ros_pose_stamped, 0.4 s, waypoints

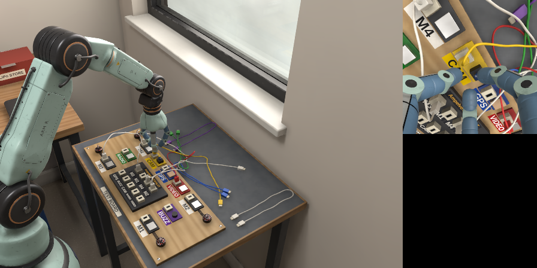R 472 -5 81, 0 0 -100, 13 -99 0, 21, tips 0 -19 147, 16 9 146, -16 9 146. Base. Camera -279 -744 934, 64 46 -61, 58 -81 0
pose: {position: {x: 0.4717, y: -0.0054, z: 0.0813}, orientation: {x: 0.998, y: 0.067, z: 0.000, w: 0.000}}
gripper: {position: 0.0208}
thumb: {thumb_x: 0.0000, thumb_y: -0.0185, thumb_z: 0.1467}
index: {index_x: 0.0161, index_y: 0.0092, index_z: 0.1464}
middle: {middle_x: -0.0158, middle_y: 0.0089, middle_z: 0.1464}
base: {forward: 0.0000, left: 0.0000, turn_left: 0.000}

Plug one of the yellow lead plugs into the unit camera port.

pose: {position: {x: 0.4747, y: 0.0065, z: 0.0855}, orientation: {x: 0.985, y: -0.173, z: 0.001, w: 0.000}}
gripper: {position: 0.0210}
thumb: {thumb_x: 0.0000, thumb_y: -0.0181, thumb_z: 0.1464}
index: {index_x: 0.0163, index_y: 0.0092, index_z: 0.1464}
middle: {middle_x: -0.0155, middle_y: 0.0089, middle_z: 0.1462}
base: {forward: -0.0001, left: 0.0000, turn_left: 0.000}
